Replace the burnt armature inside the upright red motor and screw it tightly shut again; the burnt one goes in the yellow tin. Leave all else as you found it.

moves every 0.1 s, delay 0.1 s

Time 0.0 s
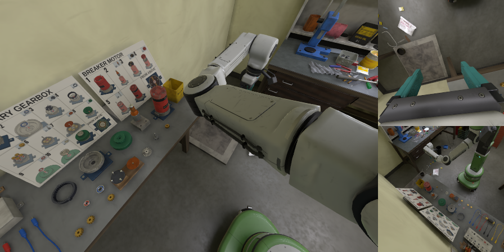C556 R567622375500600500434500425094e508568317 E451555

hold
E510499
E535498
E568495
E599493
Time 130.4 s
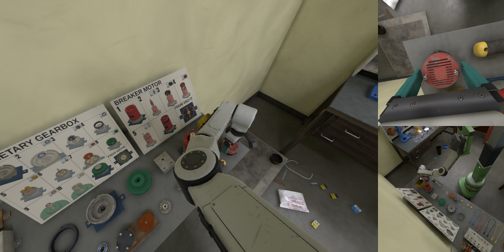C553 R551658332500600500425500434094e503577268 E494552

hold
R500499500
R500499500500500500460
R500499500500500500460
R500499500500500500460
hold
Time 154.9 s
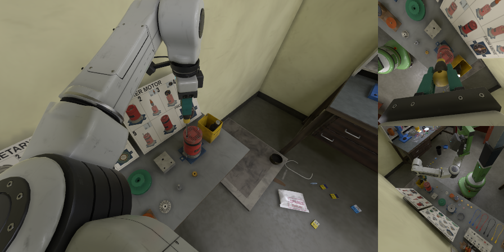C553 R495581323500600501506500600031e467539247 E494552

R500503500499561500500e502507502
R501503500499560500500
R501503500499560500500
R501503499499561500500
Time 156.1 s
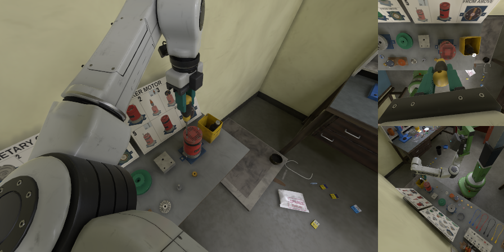C553 R495578323500600500553500585031e468540248 E494552

R499500499500441500500e500501500
R500500499500442500500e499497499
R500499499500442500500
R500499499500442500500e500501500
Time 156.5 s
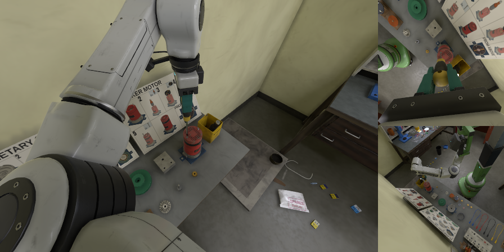C553 R495578323500600500461500592031e468540248 E494552

R501500499500441500500e500500500
R501499499499441500500e500499500
R501499499499441500500e500498500
R501500500500441500500e500500500
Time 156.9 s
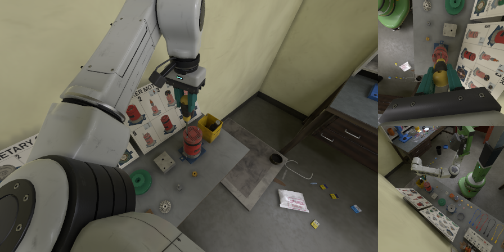C553 R495578323500600500405500530031e468540248 E494552

R501499499500440500500
R501499499500440500500e500504499
R501500500500441500500e500497501
R501500500500441500500e498493498
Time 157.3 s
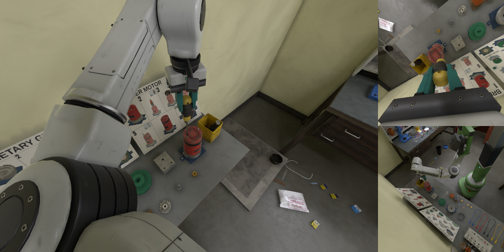C553 R495578323500600500415500447031e468541248 E494552

R501499500500441500500
R501499500500442500500e501503501
R501499501500442500500e500499500
R500500501500441500500
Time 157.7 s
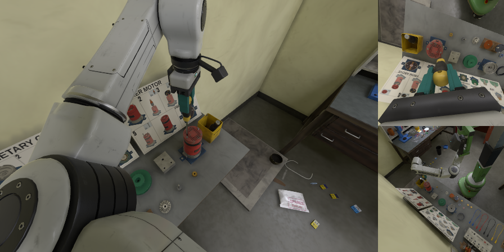C553 R496578323500600500485500401031e468540248 E494552

R500500500500442500500e500501500
R501500500500459500500e499497499
R500499500500482500500
R500499500500496500500
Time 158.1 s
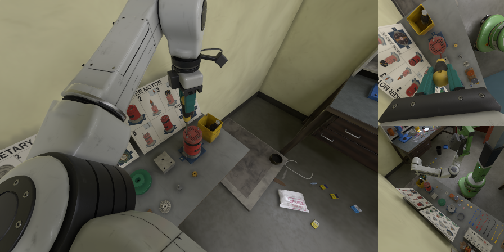C553 R496578323500600500541500409031e468540248 E494552

hold
R501499500500500500500
R500504500
R500511500e499501498
R500511499500517500500e499501498
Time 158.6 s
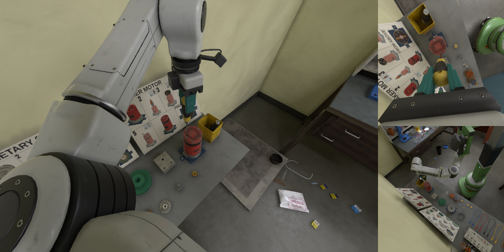C553 R496580323500600500542500409031e468540248 E494552

R500505499500540500500
R500502499500554500500
R499502499500558500500
R499502499500559500500
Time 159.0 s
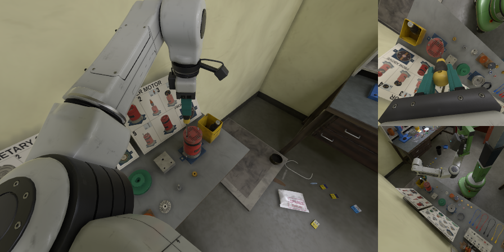C553 R496581323500600500475500403031e467540247 E494552

R499502499500559500500
R499502499500559500500
R499502500500560500500
R499502500500561500500
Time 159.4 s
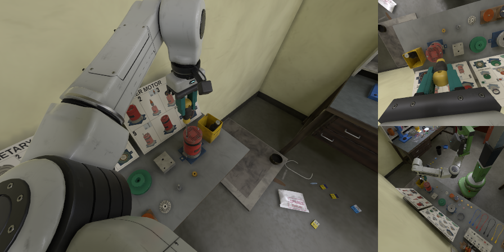C553 R495581323500600500410500456031e467539247 E494552

R499502500500560500500e501505501
R499502500500559500500
R500502500500559500500
R500502501500559500500
